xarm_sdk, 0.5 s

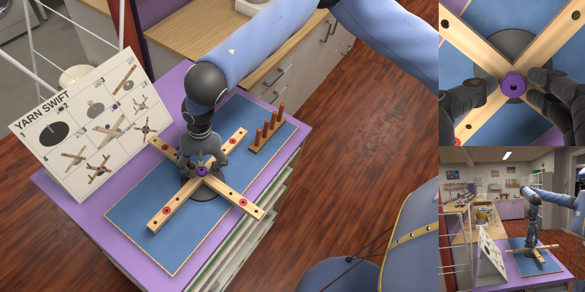R 718 122 92, 0 0 -100, 85 53 0, 35, tips 0 -29 176, 15 28 178, -15 30 178. Camera 408 523 908, 31 -50 -81, -85 -53 0
arm.set_servo_cartesian([718.1, 122.3, 91.8, 179.9, -0.2, 121.9])
arm.set_gripper_position(197)
arm.move_thumb(0.0, -29.0, 176.4)
arm.move_index(15.2, 27.7, 177.9)
arm.move_middle(-15.2, 29.7, 177.9)

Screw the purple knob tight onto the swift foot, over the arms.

arm.set_servo_cartesian([717.8, 121.3, 92.0, 179.9, -0.3, 141.7])
arm.set_gripper_position(208)
arm.move_thumb(0.0, -30.7, 176.4)
arm.move_index(15.2, 29.3, 177.9)
arm.move_middle(-15.2, 29.2, 177.9)
